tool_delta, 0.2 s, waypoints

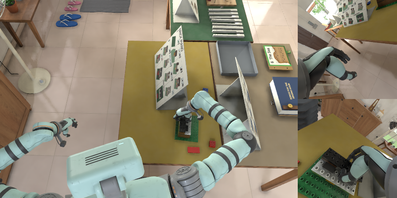R 181 1161 559, 12 97 -20, -97 16 18, 17, tips 14 16 91, 15 55 92, 5 37 57. L -369 1055 458, 0 100 0, -40 0 -92, 39, tips 12 -13 104, 18 -65 105, 3 -65 105. Base. Camera 2014, 0 86 52, 100 0 0

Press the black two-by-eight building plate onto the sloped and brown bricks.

R501500495497496497505t500496500i500504500m500500501 L500500500500500500501t500500500i500499500m500499500 B500499500
